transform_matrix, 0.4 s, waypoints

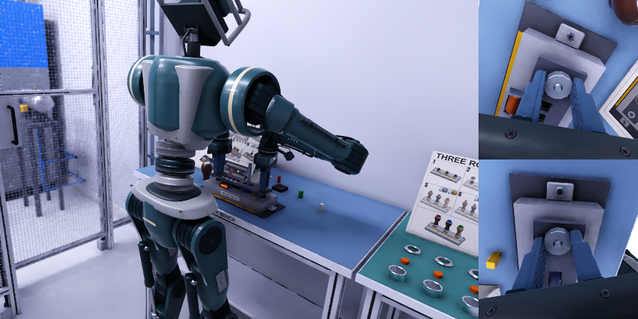R 287 -117 89, 0 1 -100, -95 -31 0, 28. L 283 106 85, 0 -1 -100, 98 20 0, 29. Base. Camera -655 -759 540, 74 60 -30, 65 -76 8
right matrix: 0.313 -0.950 -0.003 0.287 -0.950 -0.313 0.007 -0.117 -0.008 0.000 -1.000 0.089; gripper: 0.028
left matrix: -0.198 0.980 0.002 0.283 0.980 0.198 -0.011 0.106 -0.011 0.000 -1.000 0.085; gripper: 0.029
base: 0.000 0.000 0.000

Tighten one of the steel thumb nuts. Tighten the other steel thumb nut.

right matrix: 0.306 -0.952 -0.007 0.287 -0.952 -0.306 0.003 -0.117 -0.005 0.006 -1.000 0.091; gripper: 0.043
left matrix: -0.195 0.981 0.003 0.283 0.981 0.195 -0.011 0.106 -0.012 0.001 -1.000 0.088; gripper: 0.044
